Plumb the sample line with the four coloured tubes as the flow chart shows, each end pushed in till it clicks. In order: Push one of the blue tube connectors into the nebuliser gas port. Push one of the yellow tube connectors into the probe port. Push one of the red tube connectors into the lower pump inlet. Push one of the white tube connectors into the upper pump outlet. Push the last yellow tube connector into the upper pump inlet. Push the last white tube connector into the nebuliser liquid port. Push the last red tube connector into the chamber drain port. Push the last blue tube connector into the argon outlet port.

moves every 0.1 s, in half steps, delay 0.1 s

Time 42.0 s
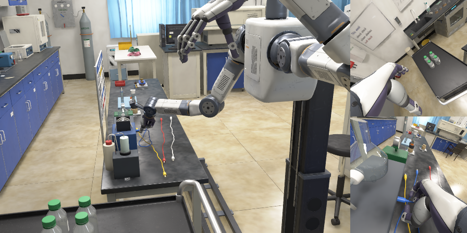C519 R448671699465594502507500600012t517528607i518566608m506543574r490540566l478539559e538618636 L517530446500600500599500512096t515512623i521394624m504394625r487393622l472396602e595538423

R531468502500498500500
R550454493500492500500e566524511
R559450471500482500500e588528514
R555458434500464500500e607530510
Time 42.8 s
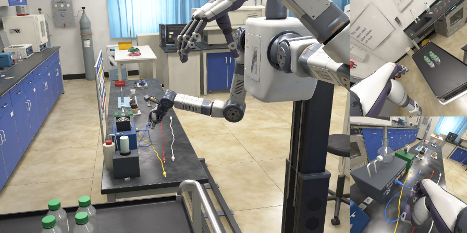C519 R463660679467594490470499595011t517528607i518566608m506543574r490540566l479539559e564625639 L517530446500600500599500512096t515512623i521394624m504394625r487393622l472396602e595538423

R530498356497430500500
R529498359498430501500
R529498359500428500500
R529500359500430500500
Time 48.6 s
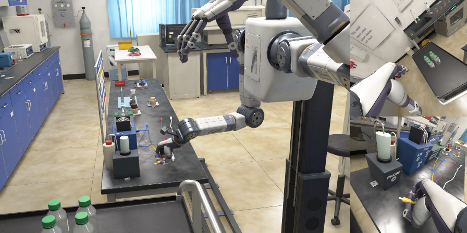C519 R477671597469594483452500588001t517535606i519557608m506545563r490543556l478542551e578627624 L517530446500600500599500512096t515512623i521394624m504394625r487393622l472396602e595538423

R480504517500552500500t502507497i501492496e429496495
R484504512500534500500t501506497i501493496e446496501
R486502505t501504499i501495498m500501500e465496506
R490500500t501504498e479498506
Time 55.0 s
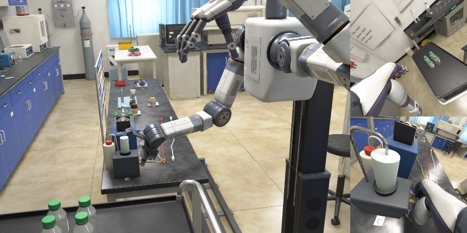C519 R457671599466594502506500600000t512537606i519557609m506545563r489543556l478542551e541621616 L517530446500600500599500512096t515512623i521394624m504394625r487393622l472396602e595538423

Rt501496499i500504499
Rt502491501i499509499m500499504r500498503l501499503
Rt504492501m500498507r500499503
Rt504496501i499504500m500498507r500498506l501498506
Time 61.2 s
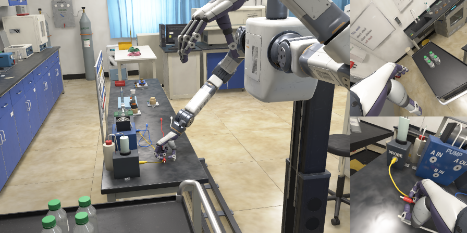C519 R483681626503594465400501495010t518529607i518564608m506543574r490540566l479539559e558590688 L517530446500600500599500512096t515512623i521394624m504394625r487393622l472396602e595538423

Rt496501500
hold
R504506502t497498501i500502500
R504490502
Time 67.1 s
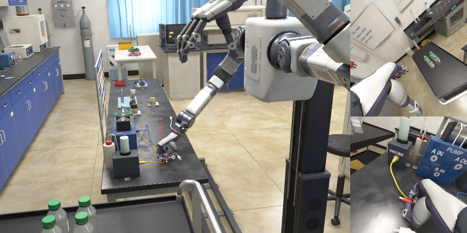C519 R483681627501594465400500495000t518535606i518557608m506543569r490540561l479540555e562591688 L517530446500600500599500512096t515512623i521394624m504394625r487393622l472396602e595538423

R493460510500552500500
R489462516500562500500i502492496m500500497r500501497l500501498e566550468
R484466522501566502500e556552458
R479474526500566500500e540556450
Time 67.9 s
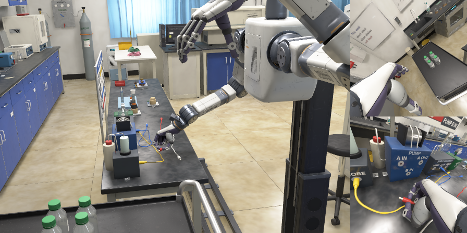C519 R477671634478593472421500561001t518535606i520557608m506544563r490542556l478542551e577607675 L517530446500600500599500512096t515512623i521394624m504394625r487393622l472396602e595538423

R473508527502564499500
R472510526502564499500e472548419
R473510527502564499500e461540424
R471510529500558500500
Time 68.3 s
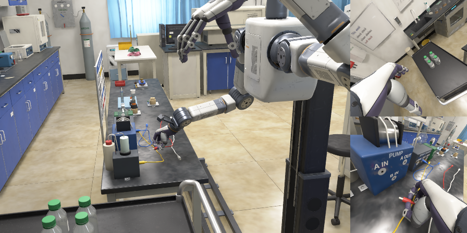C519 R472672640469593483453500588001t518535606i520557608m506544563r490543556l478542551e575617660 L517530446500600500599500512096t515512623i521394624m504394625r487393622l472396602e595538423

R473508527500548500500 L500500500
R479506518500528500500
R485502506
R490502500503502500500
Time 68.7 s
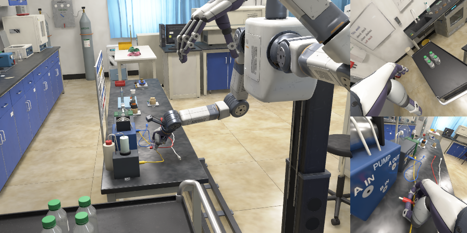C519 R467674645465593494484500599001t518535606i520557608m506544563r490543556l478542551e567622649 L517530446500600500599500512096t515512623i521394624m504394625r487393622l472396602e595538423

R492500499
hold
R496500498500500500500
R499500498
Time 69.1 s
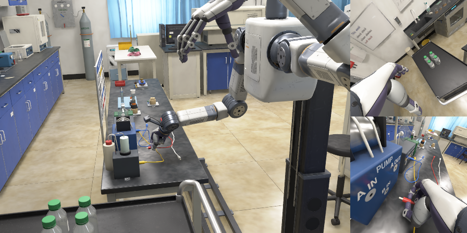C519 R465674645465593495484499599001t518535606i520557608m506544563r490543556l478542551e566622648 L517530446500600500599500512096t515512623i521394624m504394625r487393622l472396602e595538423

hold
hold
hold
hold
R486498498499506496500
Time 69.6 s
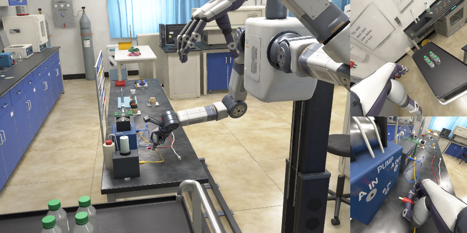C519 R465674645465593495484500599001t518535606i520557608m506544563r490543556l478542551e565622648 L517530446500600500599500512096t515512623i521394624m504394625r487393622l472396602e595538423

R472496496500512493500t501508496m500501500
R461494494500514493500
R465496493501512494500
R476498495
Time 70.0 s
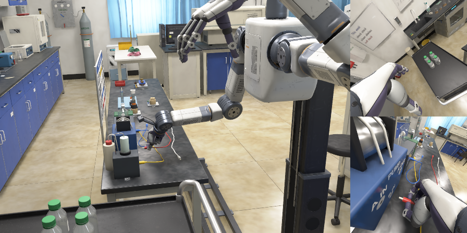C519 R460673645468595497491500600001t518535606i520557608m506545563r490543556l478542551e559622644 L517530446500600500599500512096t515512623i521394624m504394625r487393622l472396602e595538423

R489498498
R496500501
hold
hold
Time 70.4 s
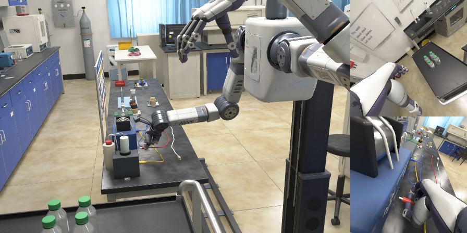C519 R458673644469595498493500600001t518535606i520557608m506545563r490543556l478542551e555622642 L517530446500600500599500512096t515512623i521394624m504394625r487393622l472396602e595538423

hold
hold
hold
R493498498499500498500
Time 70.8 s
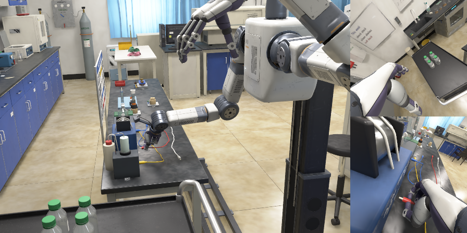C519 R458673644469595498493500600001t518535606i520557608m506545563r490543556l478542551e555622642 L517530446500600500599500512096t515512623i521394624m504394625r487393622l472396602e595538423

R488498497500498497500
R483498498
R486500498
R489500498
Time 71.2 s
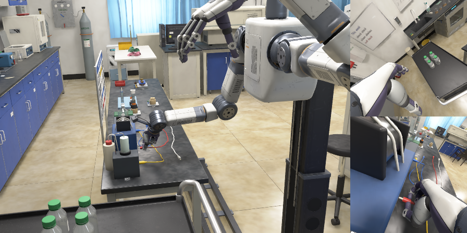C519 R456673644470595498492500600001t518535606i520557608m506545563r490543556l478542551e553622641 L517530446500600500599500512096t515512623i521394624m504394625r487393622l472396602e595538423

R490500497500502500500
R490498497
R489498498
R492500499500502500500t503508496
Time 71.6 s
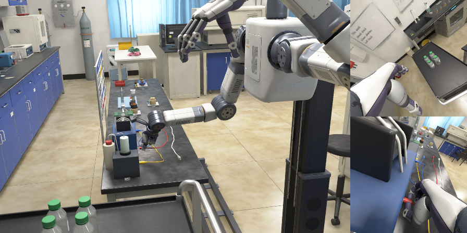C519 R454673644470595498493500600001t517535606i520557608m506545563r490543556l478542551e551622640 L517530446500600500599500512096t515512623i521394624m504394625r487393622l472396602e595538423

hold
hold
R497498500
hold
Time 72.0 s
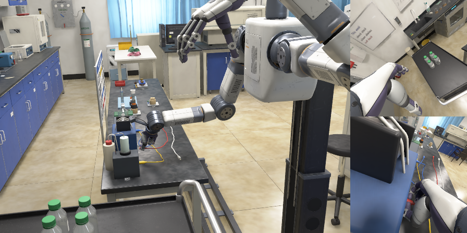C519 R454673644470595498494500600001t519535606i520558609m506545563r490543556l478542551e551622640 L517530446500600500599500512096t515512623i521394624m504394625r487393622l472396602e595538423

hold
hold
R497500500
R500500500
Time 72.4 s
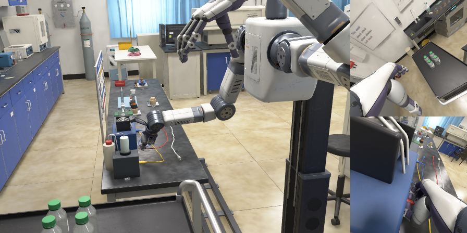C519 R454673644470595498494500600001t519535606i520558609m506545563r490543556l478542551e551622640 L517530446500600500599500512096t515512623i521394624m504394625r487393622l472396602e595538423

R506500501500498500500
R511500502500496500500
R515504504i500493496
R512504503t501505498i500495497
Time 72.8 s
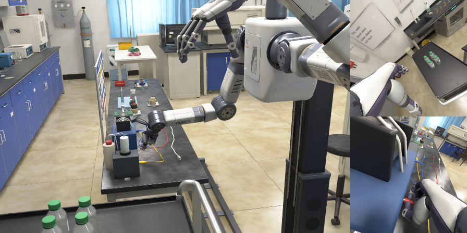C519 R455673644470595498492500600001t519535606i519557608m506545563r490543556l478542551e552622640 L517530446500600500599500512096t515512623i521394624m504394625r487393622l472396602e595538423

Rt500504499i500496498
R503500500m500499501r500499501
Rl501500501
Rt500504498
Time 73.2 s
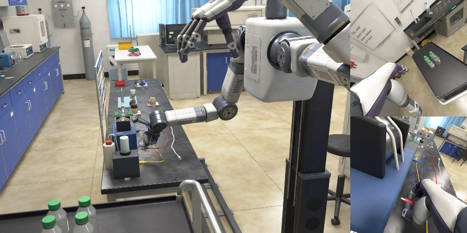C519 R456673644470595498492500600001t519535607i518557608m506545564r490542556l478542551e554622641 L517530446500600500599500512096t515512623i521394624m504394625r487393622l472396602e595538423

hold
hold
R517508502500496503500e520500517
R531518505499492506500
R540532507498490507500
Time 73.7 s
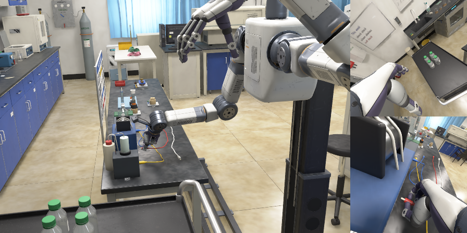C519 R458674644469595497491500600001t519535607i518557608m506544564r490542557l478542552e557622643 L517530446500600500599500512096t515512623i521394624m504394625r487393622l472396602e595538423

R535536507499490508500
R526538505
R514530502
R504518499
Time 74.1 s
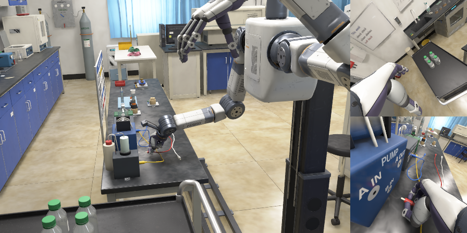C519 R463680645465594495485500599001t519535607i518557608m506544564r490542557l478542552e563623646 L517530446500600500599500512096t515512623i521394624m504394625r487393622l472396602e595538423

hold
Rm500500501r500500501l500499500
Rt500505497i501495497r500501500
Rt499506497i501494497m500500499l500500499
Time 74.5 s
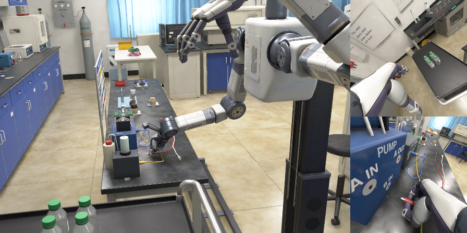C519 R464682645465594495485500599001t519535607i518557608m506544564r490542557l478542552e563623645 L517530446500600500599500512096t515512623i521394624m504394625r487393622l472396602e595538423

Rt500504498i501496498m500500499r500500499
Rt500501500i500499500r500499500l500501500
Rt500498500i500502500m500500501l500500501
Rt500496500i499504500
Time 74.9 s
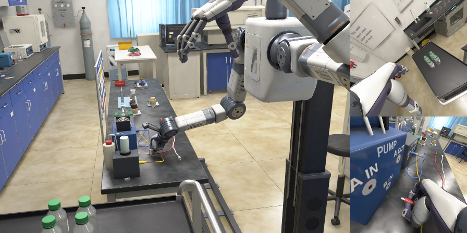C519 R464682645465594495485500599001t519535606i518558608m506544563r490542557l478542552e563623645 L517530446500600500599500512096t515512623i521394624m504394625r487393622l472396602e595538423

R500504500t500494501i499507500m500500502r500500502
Rt499495500i499506500m500499505r500500503l501498503
Rt499498500i500503500m500500506r500499503l501499502
Rt499500500i500501500m500500506r500500502l501498503
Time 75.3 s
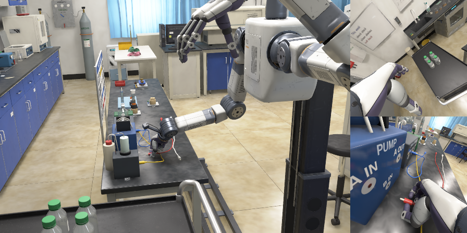C519 R464683645465594495485500599009t519529607i518564608m506544566r490542559l478541553e563623645 L517530446500600500599500512096t515512623i521394624m504394625r487393622l472396602e595538423

R502498499m500500505r500500502l501498503
R506500501r500500502
R508502501t499500500r500500502l500500502
Rm500500501r500500502
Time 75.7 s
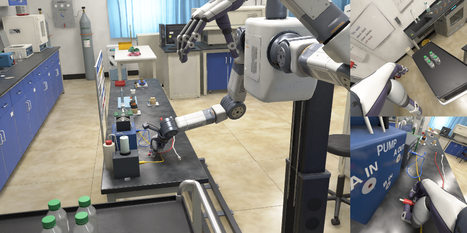C519 R465682645465594495485500599010t518529607i518565608m506544573r490541562l479538557e564623645 L517530446500600500599500512096t515512623i521394624m504394625r487393622l472396602e595538423

R503502500r500500502l500500501
Rr500500502l501500502
hold
Rr500499501l500501501
Rr500499501
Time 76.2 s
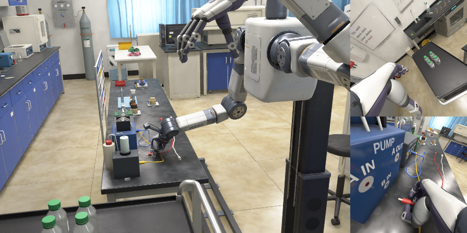C519 R465683645465594495485500599010t518529606i518565608m506543574r490541565l479539560e564623645 L517530446500600500599500512096t515512623i521394624m504394625r487393622l472396602e595538423

Rt499504500i500496500
R500502500500492500500t500505500i501495500
R500502497500486500500i501495500
R502502499500486500500i501495500
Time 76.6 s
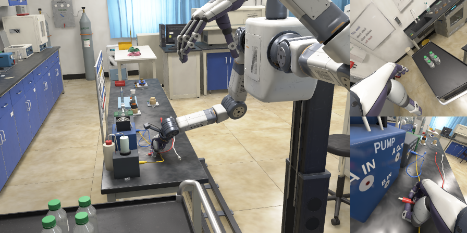C519 R465683645465594494483500599004t518533606i518561608m506543574r490540566l478539560e565623646 L517530446500600500599500512096t515512623i521394624m504394625r487393622l472396602e595538423

Ri500495500
R503492500t500499499i500498499
R504478499500502500500t500503497i501496497m500500497r500500498l501500498
R507460502500506500500t500507496i501494496r500500497e506496511
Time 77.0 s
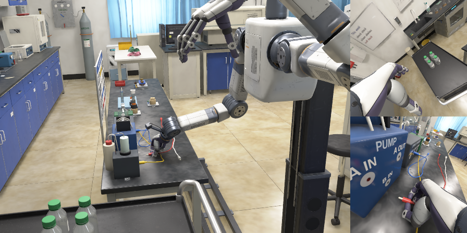C519 R466682645466594492478500598003t518533606i518558608m506543574r490540566l478539560e566622648 L517530446500600500599500512096t515512623i521394624m504394625r487393622l472396602e595538423

R510450503500510500500t500504498i500497498m500500497r500500497l501500497
R508460504500510500500t500503499i500496499m500500497r500500497
R504480502500508500500m500500497r500500497l501500498
R497496502m500500497r500500497l500500498
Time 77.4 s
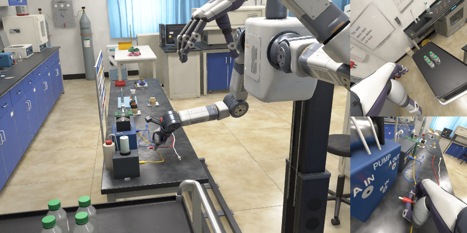C519 R467674645465594494484500599001t518534606i518558608m507544570r490540562l479539556e567622649 L517530446500600500599500512096t515512623i521394624m504394625r487393622l472396602e595538423

R492500499500502500500m500500497r500500497l500500498
R490500500
R492500499m500500497r500501498l500501498
R494500499
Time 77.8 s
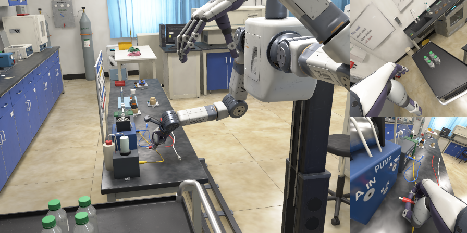C519 R466674645466594495485500599001t518534606i518558608m507544566r490540559l479539554e566622648 L517530446500600500599500512096t515512623i521394624m504394625r487393622l472396602e595538423

hold
R497500500m500501499r499501499l500501499
hold
hold
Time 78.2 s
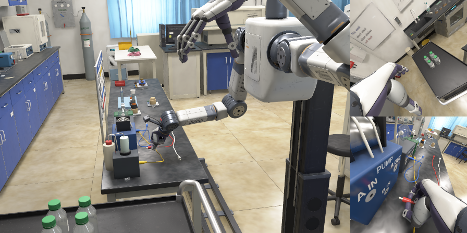C519 R465674645465594495485500599001t518534606i518558608m507544564r490542557l478541552e565622648 L517530446500600500599500512096t515512623i521394624m504394625r487393622l472396602e595538423

Rr500501499
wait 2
R485500496500508500500
R469500495499514498500
R458500494499516498500
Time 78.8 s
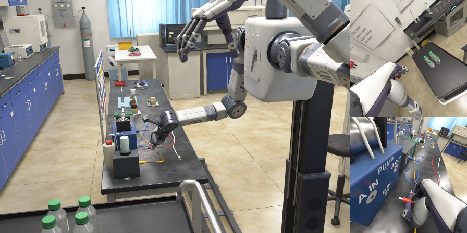C519 R464674645465594495488500599002t518534606i518558608m507545564r490542557l478541552e564622647 L517530446500600500599500512096t515512623i521394624m504394625r487393622l472396602e595538423

R462500493500512497500
R474500495502508499500
R488500497
R496500501
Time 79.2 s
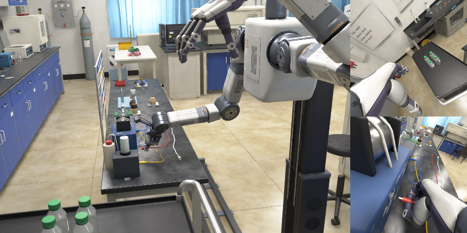C519 R457674644466594498495500600002t518534606i518558608m507545564r490542557l478541552e556623641 L516530446500600500599500512096t515512623i521394624m504394625r487393622l472396602e595538423

hold
hold
hold
R494500499
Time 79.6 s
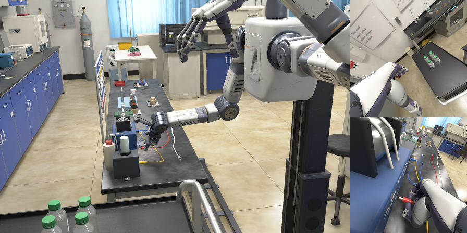C519 R457674644466594498495500600002t518534606i518558608m507545564r490542557l478541552e555622641 L517530446500600500599500512096t515512623i521394624m504394625r487393622l472396602e595538423

R492498499
R489498498
R489500498
R489500498500502500500
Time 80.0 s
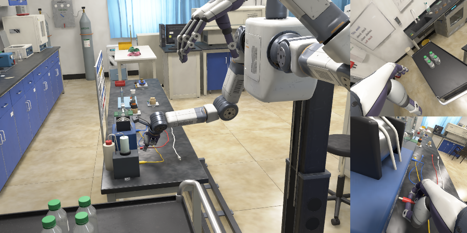C519 R456674644466594498495500600002t518534606i518558608m507545564r490542557l478541552e554622641 L517530446500600500599500512096t515512623i521394624m504394625r487393622l472396602e595538423

R490500497
R490500497500502500500
R490500497500502500500t501503499i501495497m500500499l500501499
Rt501504498i501494496
